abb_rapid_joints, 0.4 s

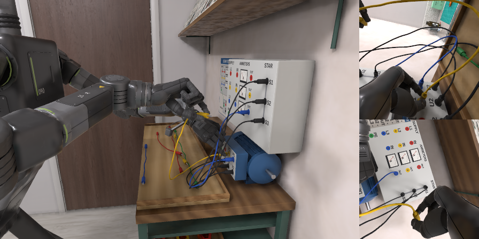R joints 58 56 -66 128 -5 -67 42, 534 -219 276, 75 -34 -58, 66 48 57, 2, tips 16 34 124, 16 57 125, 7 45 63, -10 43 56, -22 41 51. L joints 51 7 -50 63 66 -35 -74, 635 -74 98, 66 -20 -73, 1 97 -25, 0, tips 13 -35 125, 16 -57 126, 7 -45 63, -11 -43 56, -22 -42 51. Torso joints 369. Base. Camera 415 -754 418, 11 96 -28, 99 -11 -1
T_ROB_R: MoveAbsJ [58.0,55.6,-65.7,127.6,-5.3,-67.1,42.3], vmax, fine, tool0;
T_ROB_R: g_MoveTo 1.6;
T_ROB_R: Set_thumb [15.5,34.3,124.1];
T_ROB_R: Set_index [16.2,56.9,125.5];
T_ROB_R: Set_middle [6.5,45.0,62.7];
T_ROB_R: Set_ring [-9.7,42.7,56.1];
T_ROB_R: Set_little [-21.7,41.4,50.9];
T_ROB_L: MoveAbsJ [51.4,7.0,-50.0,62.9,66.4,-35.3,-73.6], vmax, fine, tool0;
T_ROB_L: g_MoveTo 0.4;
T_ROB_L: Set_thumb [13.2,-35.4,124.6];
T_ROB_L: Set_index [15.9,-56.9,126.1];
T_ROB_L: Set_middle [7.0,-44.8,63.0];
T_ROB_L: Set_ring [-10.6,-42.8,56.1];
T_ROB_L: Set_little [-22.2,-41.6,50.9];
Set_torso [368.9];
Set_base [0.0,0.0,0.0];

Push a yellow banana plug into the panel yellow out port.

T_ROB_R: MoveAbsJ [58.0,55.7,-65.7,127.6,-5.2,-67.2,42.3], vmax, fine, tool0;
T_ROB_R: g_MoveTo 0.2;
T_ROB_R: Set_thumb [17.0,46.2,120.1];
T_ROB_R: Set_index [17.9,46.0,121.6];
T_ROB_R: Set_middle [6.5,44.4,63.2];
T_ROB_R: Set_ring [-9.8,42.9,56.1];
T_ROB_R: Set_little [-21.3,41.2,51.0];
T_ROB_L: MoveAbsJ [50.4,7.2,-50.2,64.2,63.9,-34.4,-71.5], vmax, fine, tool0;
T_ROB_L: g_MoveTo 2.2;
T_ROB_L: Set_thumb [13.2,-34.5,124.6];
T_ROB_L: Set_index [15.9,-57.6,125.8];
T_ROB_L: Set_middle [6.9,-44.7,63.4];
T_ROB_L: Set_ring [-10.7,-43.0,55.8];
T_ROB_L: Set_little [-21.8,-41.6,50.9];
Set_base [0.1,0.0,0.0];
